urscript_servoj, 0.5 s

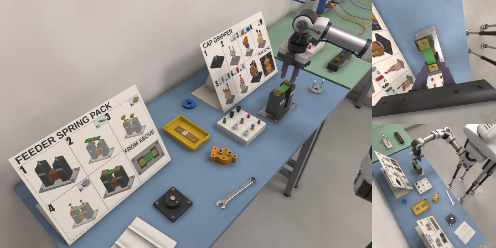R joints 83 112 -77 92 -67 100 110, 663 -277 1059, 1 0 -100, -99 12 -1, 32. Torso joints 581. Base. Camera 305 697 1736, 48 -53 -69, -74 -67 0
servoj([1.4569, 1.9500, -1.3514, 1.6059, -1.1764, 1.7534, 1.9189])
rq_move(182)
set_torso([0.581])
set_base([0.000, 0.000, 0.0000])

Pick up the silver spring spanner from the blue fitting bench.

servoj([1.4084, 1.9000, -1.2208, 1.9067, -1.1313, 1.7670, 1.3915])
